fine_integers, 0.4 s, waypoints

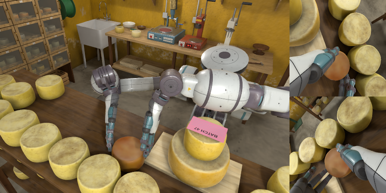R 727 -209 125, -10 93 -36, 61 -23 -76, 40, tips 72 128 92, 37 182 114, 5 194 121. L 761 -215 149, 35 -82 -46, -10 -52 85, 40, tips 72 -128 92, 38 -182 114, 6 -194 119. Camera 1208 92 694, -72 -38 -58, -49 87 4
72726,-20948,12536,-18240,-6903,-3402,3955,7225,12774,9171,3704,18156,11355,541,19381,12060,76091,-21536,14890,20721,1052,4328,3986,7245,-12783,9157,3773,-18179,11394,574,-19438,11929

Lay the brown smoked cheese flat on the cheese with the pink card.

72312,-20090,14578,-17817,-7054,-3248,2513,7235,12768,9174,3704,17156,12555,686,18426,13206,76162,-22430,16991,20281,868,4301,2401,7255,-12777,9160,3773,-17079,12594,763,-18313,13169
